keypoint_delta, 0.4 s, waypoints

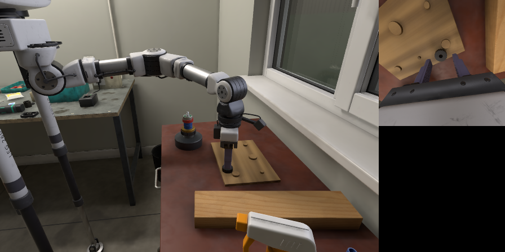R 108 395 578, 0 100 -1, -17 -1 -99, 51. Base. Camera 450, -1 43 90, 100 3 0

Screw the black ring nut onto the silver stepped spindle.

R502528503 B499500500
